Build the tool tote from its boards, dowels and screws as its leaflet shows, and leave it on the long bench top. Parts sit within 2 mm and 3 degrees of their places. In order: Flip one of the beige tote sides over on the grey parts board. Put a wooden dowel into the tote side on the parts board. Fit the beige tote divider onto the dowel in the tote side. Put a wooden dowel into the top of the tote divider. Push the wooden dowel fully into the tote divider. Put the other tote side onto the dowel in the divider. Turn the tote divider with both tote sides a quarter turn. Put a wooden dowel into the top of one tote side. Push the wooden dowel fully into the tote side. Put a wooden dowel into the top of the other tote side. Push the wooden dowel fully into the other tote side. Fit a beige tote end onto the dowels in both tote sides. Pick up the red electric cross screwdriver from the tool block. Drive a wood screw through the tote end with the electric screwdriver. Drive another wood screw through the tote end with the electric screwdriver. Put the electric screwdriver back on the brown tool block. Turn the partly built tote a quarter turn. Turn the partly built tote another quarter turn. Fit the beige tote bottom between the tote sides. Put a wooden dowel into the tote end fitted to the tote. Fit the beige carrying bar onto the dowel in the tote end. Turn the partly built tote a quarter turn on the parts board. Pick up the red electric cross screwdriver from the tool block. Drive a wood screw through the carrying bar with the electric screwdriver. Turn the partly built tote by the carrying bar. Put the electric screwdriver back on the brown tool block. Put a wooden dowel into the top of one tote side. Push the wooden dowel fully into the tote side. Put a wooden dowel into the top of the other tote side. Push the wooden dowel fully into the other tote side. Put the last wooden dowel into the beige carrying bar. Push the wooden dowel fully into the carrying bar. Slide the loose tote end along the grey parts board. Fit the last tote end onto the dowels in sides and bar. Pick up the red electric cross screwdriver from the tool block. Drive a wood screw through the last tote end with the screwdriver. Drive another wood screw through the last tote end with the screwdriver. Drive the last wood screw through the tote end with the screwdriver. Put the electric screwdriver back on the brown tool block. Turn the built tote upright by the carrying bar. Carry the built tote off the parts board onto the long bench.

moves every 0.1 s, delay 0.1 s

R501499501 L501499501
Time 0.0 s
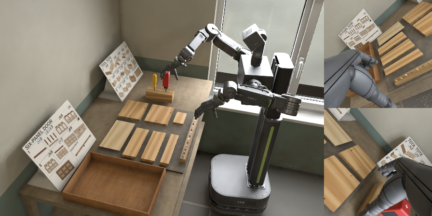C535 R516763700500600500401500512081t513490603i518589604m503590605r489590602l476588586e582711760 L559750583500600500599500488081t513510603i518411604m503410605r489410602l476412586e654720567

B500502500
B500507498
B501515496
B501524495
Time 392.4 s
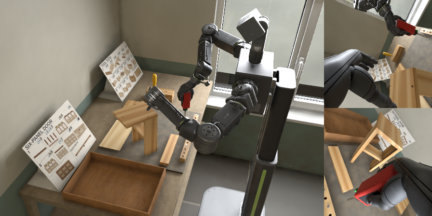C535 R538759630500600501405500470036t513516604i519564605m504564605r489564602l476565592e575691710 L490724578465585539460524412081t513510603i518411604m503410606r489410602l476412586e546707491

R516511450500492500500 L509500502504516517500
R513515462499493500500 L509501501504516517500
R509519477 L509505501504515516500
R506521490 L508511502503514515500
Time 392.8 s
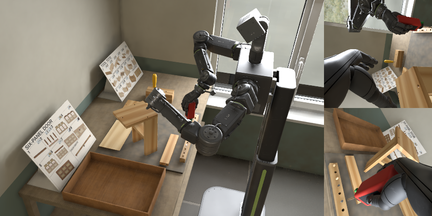C535 R543763613500600501408500461036t513516604i519564605m504564605r489564602l476565592e561696696 L492724578457575551439518422081t513510603i518411604m503410606r489410602l476412586e547708489

R503518498 L507524502502513513500
R502513501 L506536502502511512500e504509499
R501507501 L505551501502509510500e504513500
L505560500502508508500e504517501
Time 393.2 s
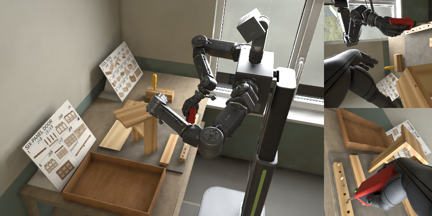C535 R543769611500600500408500461036t513516604i519564605m504564605r489564602l476565592e560703693 L494731579454567559427510432081t513510603i518411604m503410606r489410602l476412586e549710489

L505566500501507508500e502522504
L505567501501507507500e500524507
L503565504501506507500e497527511
L501560507501506506500e495528514
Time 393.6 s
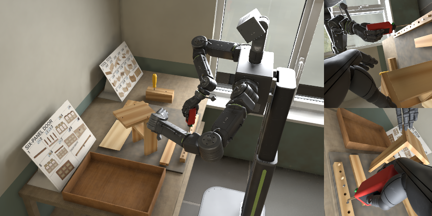C535 R543770611500600500408500461036t513516604i519564605m504564605r489564602l476565592e560704693 L495755579454560565420504440081t513510603i518411604m503410606r489410602l476412586e550716489

L497550511500504505500e492527517
L494539514
L493525514499501502500
L494515512
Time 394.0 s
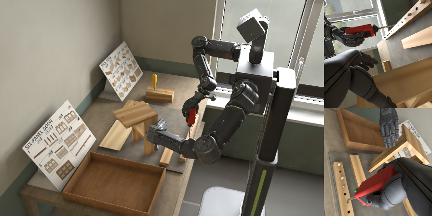C535 R543770611500600500408500461036t513516604i519564605m504564605r489564602l476565592e560704693 L494771582454557568417501444081t513510603i518411604m503410606r489410602l476412586e548726494

L497506508
hold
Rt503546475i498479494m500477490r502491498
L501499500
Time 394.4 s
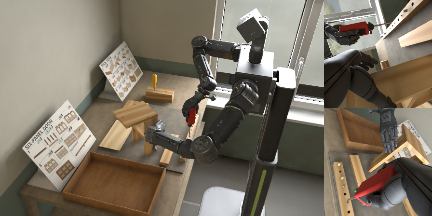C535 R543770611500600500408500461036t513516604i519564605m504564605r489564602l476565592e560704693 L492775585454557568417500444081t513510603i518411604m503410606r489410602l476412586e546729498

hold
hold
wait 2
R502499502
hold
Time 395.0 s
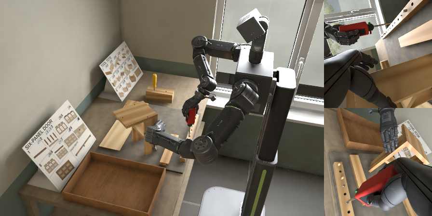C535 R543770611500600500408500461035t512516604i517564605m502564605r490564602l476565592e560704693 L492775585454557568417500444081t513510603i518411604m503410606r489410602l476412586e546729498

hold
R501498501
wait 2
L500500502
L499502505
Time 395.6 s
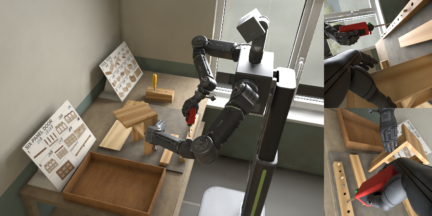C535 R543770611500600500408500461035t512516604i517564605m502564605r490564602l476565592e560703693 L492775585454557568417500444081t513510603i518411604m503410606r489410602l476412586e546729498

L497505509
L495508512
L493509514
L493509514501500500500
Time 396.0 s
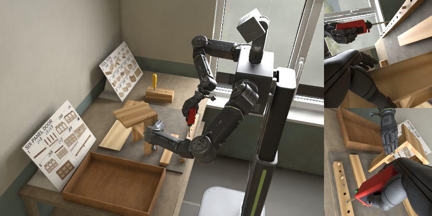C535 R543770611500600500408500461035t512516604i517564605m502564605r490564602l476565592e560703693 L490777588454557568417500444081t513510603i518411604m503410606r489410602l476412586e545731500

L494507512
L496505509
L498503505
hold
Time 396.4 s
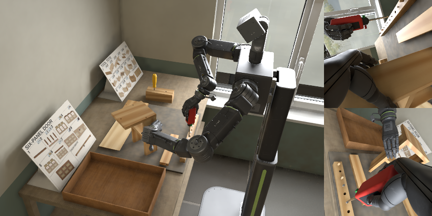C535 R543770611500600500408500461035t512516604i517564605m502564605r490564602l476565592e560703693 L488780591454557569417501444081t513511603i518411604m503410606r489410602l477411585e543734505

hold
Ll500501501
Lt500495502i500505501m500506500r500506500
Ri501480495r500492498 Li500511501m500511500r500511500
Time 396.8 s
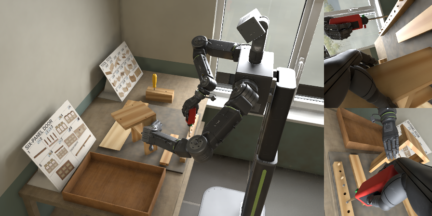C535 R543770611500600500408500461035t512516604i517564605m502564605r490564602l476565592e560703693 L488780592454557568417500444081t513511603i518411604m503410606r489410602l477412585e543734505

Lt500487503i500503501m500501500r500504500
Lt500487503
Lt500485502i500502501m500499500r500501500
Lt500487501i500507502r500504500
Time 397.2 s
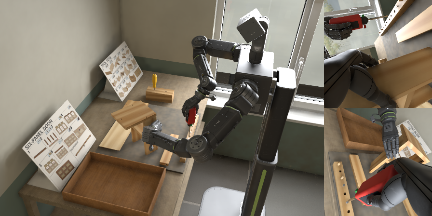C535 R543770611500600500408500461035t512516604i518564605m502564605r489564602l476565592e560703693 L488780592454557568417500444079t513505605i518414605m503414606r489416602l477411585e543734505

Lt500487501i500508502m500503500r501504501l500502502
Lt500486501i500509502r501505501
Lt500485501l500503502
Lt500483501i500509502m500502500
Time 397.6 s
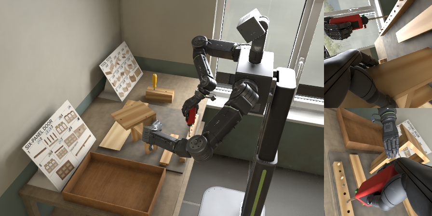C535 R543770612500600500408500461035t512516604i518564605m502564605r489564602l476565592e560703693 L488780592454557569417500444076t513504604i518416606m503415605r489418602l477412586e543734505

Lt499482501i500510502m500503500
Lt499481501i500511502l499502501
L502500501499500500500t500480501i500512502
L502500501499500501500t500479501m501504500r500505500
L503500502t500477501i500513502
L504500502499500502500
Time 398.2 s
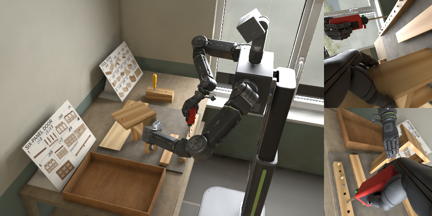C535 R543770612500600500408500461035t512516604i518564605m502564605r489564602l476565592e560703693 L488780592454557568417500445075t513504604i517416606m503416605r489417602l477413586e542734505

L505501503498500502500t500475501i500514503m500505501r501506501
L506502503498500503500t500473501i500515503r501507501
L505502503498500503500
L504501502t501471500i500516502m500506500r501507501
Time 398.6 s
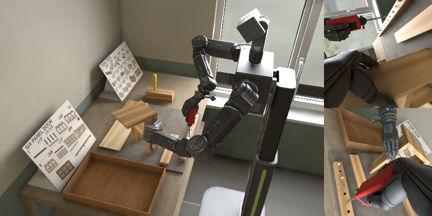C535 R543770612500600500408500461035t512516604i518564605m502564605r489564602l476565592e560703693 L489781593453557568417497445075t512504604i517416606m503416606r489417602l476413586e543734505

L503501502499500501500t502469499i500516502
hold
Lt502468499i499517502m501508500
Lt502468498i498511501m502511500
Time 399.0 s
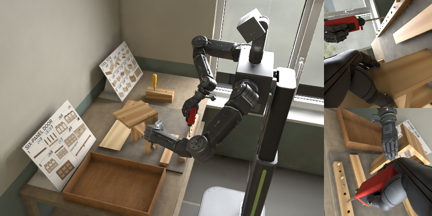C535 R543770611500600500408500461035t512516604i518564605m502564605r489564602l476565592e560703693 L490781593452557567417495445071t512502605i519421607m502415606r489416602l476414586e543734505

hold
Lt502466497i498512501m502512500r502509501
R502499501 Lt503464497i498513501
R502500501
R501501502 Lt503462496i498515501m501513500
R501503502501500501500
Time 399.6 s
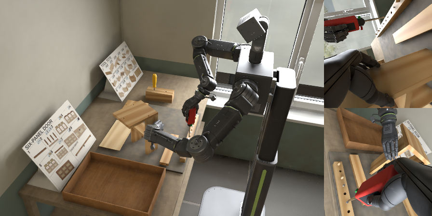C535 R543770611500600500408500461035t512516604i518564605m502564605r489564602l476565592e560704693 L490781593452557567417495445070t512501605i519422607m503415605r489416602l476414586e543734505

R501504502 Lt503460495i498516501r502510501
R501505502e499500498 Lt503459495i498517501m502514501
R501505502 Lt503457494m502514500
R501505501
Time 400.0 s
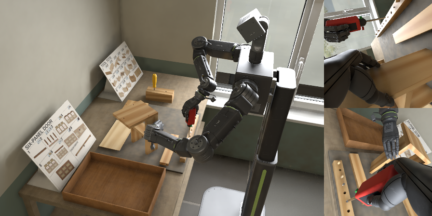C535 R543772612499600501408499461035t512516604i518564605m502564605r489564602l476565592e560705693 L490781593452557567417494445070t512501605i518422607m502415606r489416602l476414586e543734505

R502504501 Lt503455493i497519501m502515500r502511501l501501501
R501504501 Lt504454492m502516500
hold
R501503501 Lt504452491i498520500l500502501
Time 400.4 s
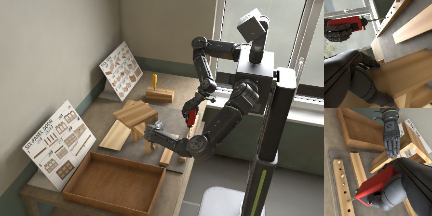C535 R543773612499600501408499461036t512516604i518564605m502564605r489564602l476565592e560705693 L490781593452557567417494445070t512501605i518422607m502415606r489416602l476413586e543733505

Rt506546475i499480495m502477489 Lt504451490i498521500m502517500r502512501l500503502
Lt504450489i498522500
Lt504449489i498523500m502518500l500502501
Lt504448488l500503502
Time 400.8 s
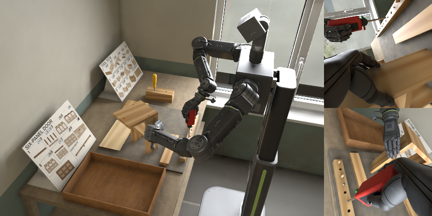C535 R543773612499600501408499461035t512516604i518564605m504564605r489564602l476565592e560705693 L490781593452557567417494445070t513501605i518422607m502415606r489416602l477414587e543734505

Lt504447487i498524499r502512501
Lt503446486m502519499
Lt503445485i498525499
Lt503444485i498526499r502513501l499502501
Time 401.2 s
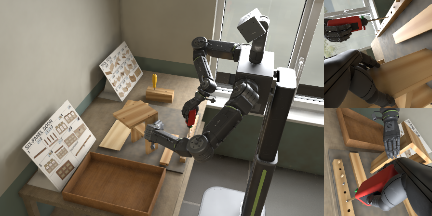C535 R543773612498600501408499461035t512516604i518564605m505564605r489564602l476565592e560705693 L490781593452557567417494445070t514501605i518422607m502415606r489417602l477415587e543734505

Lt504443484i498527499m502520499
hold
R501502501 Ll500501500
R501500501
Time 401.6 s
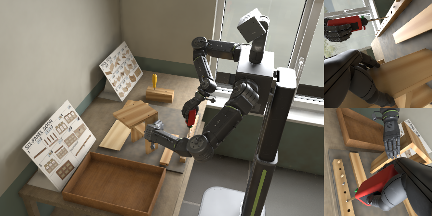C535 R543773612499600501408499461035t512516604i518564605m505564605r489564602l476565592e560705693 L490781594452557567417494445070t513500605i518422607m502415606r489416603l476415587e543734505

R501497501
R501494500 Lt503443484i498528499l500503502
R501488500
R502482500 Ll499500500
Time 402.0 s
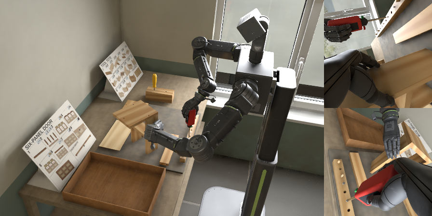C535 R543773612499600501408499461036t513516604i518564605m505564605r489564602l476565592e560705693 L490781594452557567417494445070t513500605i518422607m502415606r489416602l476414587e543734505

R502478500 Ll500502501
R502476500
R501478500e500483502 Ll500503502
R501482500e500484501 Le499502502
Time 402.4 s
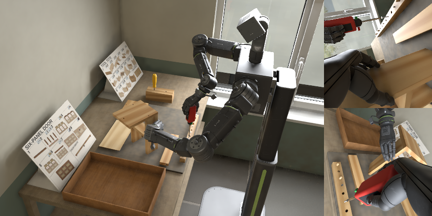C535 R543766612499600501408499461036t513516604i518564605m505564605r489564602l476565592e560701694 L490781593452557567417494445069t513500605i518422607m502415606r489416603l477414587e543734505

R501488500
hold
Lm503521499l499502501
hold
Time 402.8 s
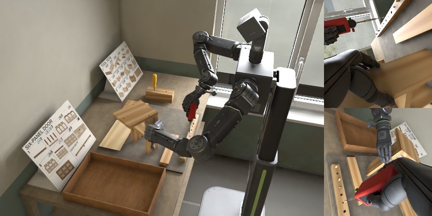C535 R543762612499600501408499461036t513516604i518564605m505564605r489564602l476565592e560697694 L490781593452557567417494445070t513500605i518422607m502415606r489416603l477415587e543734505

hold
Lt502443483r503514501l499500500
hold
L502500500500500500500
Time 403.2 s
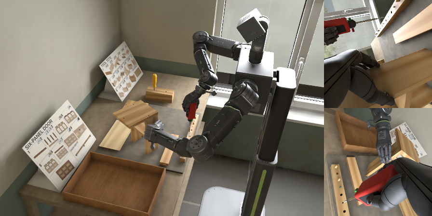C535 R543762612499600501408499461036t513516604i518564605m505564605r489564602l476565592e560696694 L490781593452557567417494445069t513500605i518421607m503415606r489416603l476414587e543734505

hold
R501496500
R500490500
R499481500
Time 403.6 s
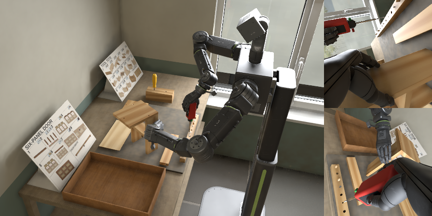C535 R543762612499600501408499461036t513516604i518564605m505564605r489564602l476565592e560696694 L490781593452557567417494445070t513500605i518421607m503415606r489416603l476414587e543734504

R497468500 Li498527499l501500500
R495455501500499500500e508465506
R493444501e511458505
R492438500e514454506
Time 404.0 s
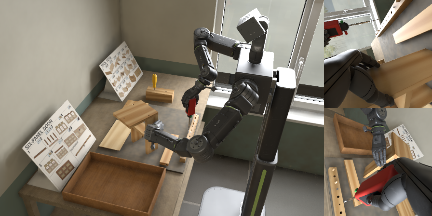C535 R542753612499600501408499461036t513516604i518564605m505564605r489564602l476565592e561690695 L490781593452557567417495445070t513500605i518421607m503415606r489416603l477413586e543734504

R491435500e516457505 Ll499502501
R491435500e517461504
R491435501500499500500e518465504
R491435501e517469502 Li497527499l499500500
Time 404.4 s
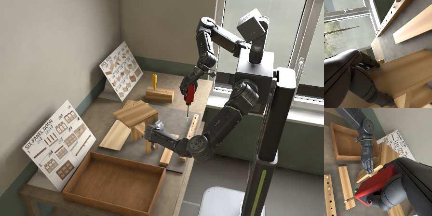C535 R539732612499600501408499460036t513516604i518564605m505564605r489564602l476565592e566675696 L490781593452557567417495445070t512500605i518421607m503415606r489416603l476414587e543734504

R490436501e515472501
R487441501500499500500e516470497
R479450501500498500500e512474495
R469462502e504485493
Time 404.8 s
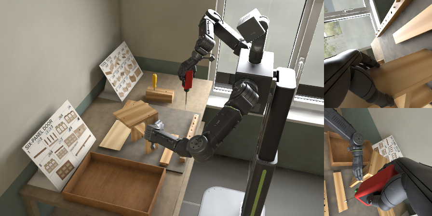C535 R535710613499600501409500459036t513516604i518564605m505564605r489564602l476565592e572664697 L490781593452557567417494445070t512500605i518421607m503415606r489416603l476413586e543734505

R456476503500497501500e493500491
R446488504500497501500e485509489
R440496505500496501500e480514486
R438499505499496500500e477516483
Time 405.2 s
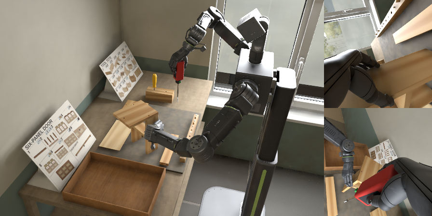C535 R524700613500600501410500457036t513516604i518564605m505564605r489564602l476565592e571661693 L490781593452557567417494445070t512500605i517421607m503415606r489416603l476413586e543734505

R437500505500496501500e476517479
R437500505500496501500e475518475 L501500501
R437500505500496501500e475518470
R437500505500496501500e475518464
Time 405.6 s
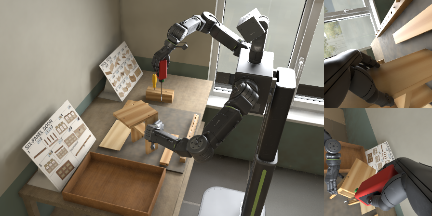C535 R499700615500600500413500451036t513516604i518564605m505564605r489564602l476565592e564667687 L490781593452557567417494445070t512500605i517421607m503415606r489416603l476413586e543734504

R437500505500496501500e475518456
R439501504500497501500e476518448
R447504504500497501500e480517446
R458509503 Lt502443484m503522499l501500500
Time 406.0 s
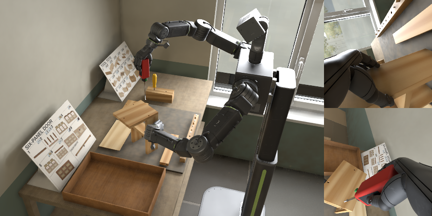C535 R480699616501600500415501447036t513516604i518564605m505564605r489564602l476565592e555672673 L490781593452557567417495445070t512500605i517421607m503415606r489416603l476413586e543734504

R474514503
R486516502
R495515502 Lm503523499l500502501
R500510502500500501500
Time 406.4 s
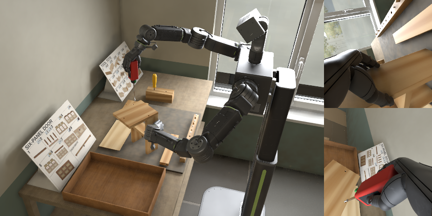C535 R465704617501600500416501445036t513516604i518564605m505564605r489564602l476565592e550677660 L490781593452557567417495445069t512500605i517421607m503414606r489416603l477413586e543734504

hold
hold
R503499500
hold
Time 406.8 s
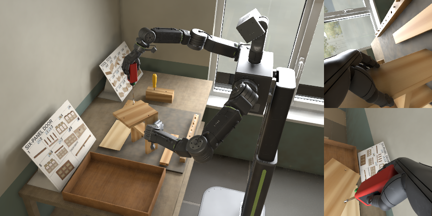C535 R464707618500600500416500445036t513516604i518564605m505564605r489564602l476565592e550679660 L490781593452557567417495445070t512500605i517421607m503415606r489416603l477414587e543734505

hold
hold
hold
R504498501
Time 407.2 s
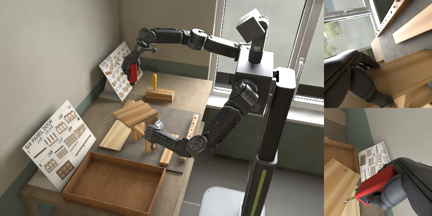C535 R464707617500600500416500445036t513516604i518564605m505564605r489564602l476565592e550679660 L490781593452557567417495445070t512500605i517421607m503415606r489416603l477414587e543734505

hold
hold
R504498501
hold
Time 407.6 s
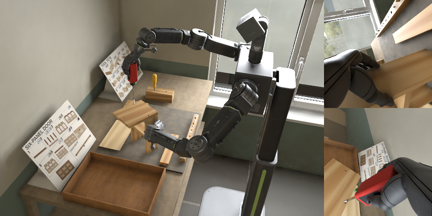C535 R464707617500600500416500446036t513516604i518564605m505564605r489564602l476565592e550679661 L490781593452557567417495445070t511500605i517421607m503415606r489416603l477414587e543734505

Lt504444484r502516501l499501501
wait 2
R502499501 Ll500503501
R502499502500500501500
R502501502
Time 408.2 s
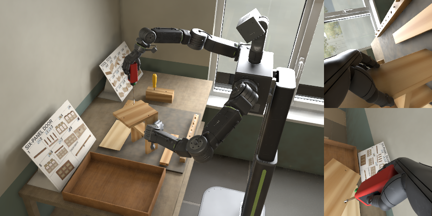C535 R464706617500600500416500445036t513516604i518564605m505564605r489564602l476565592e550679661 L490781593452557567417494445070t512500605i517422607m503415606r489416603l476414587e543734505

R501502503501500502500 Ll499500500
R501504503 Ll500503502
R501505503
R502506502 Ll500501501
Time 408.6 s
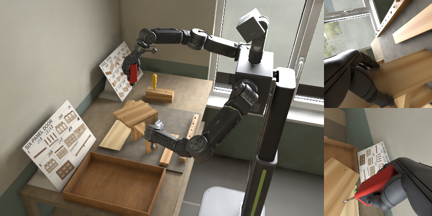C535 R464708618498600501416499445036t513516604i518564605m505564605r489564602l476565592e550679662 L490781594452557567417494445070t512500605i517421607m503415606r489416603l476414587e543734505

R503506502
R503505501 Ll500503501
R503504501
Rt506546476m499477490r502492499
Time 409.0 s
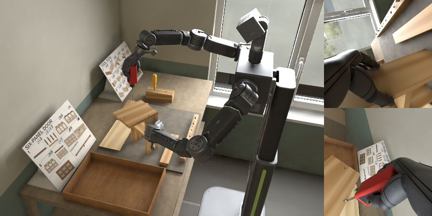C535 R464710619498600501416499446036t513516604i518564605m505564605r489564602l476565592e550680663 L490781593452557567417494445070t512500605i517422607m503415606r489416603l476414587e543734504

Lm503523499l499500500
Ll500503502
hold
Ll500501500
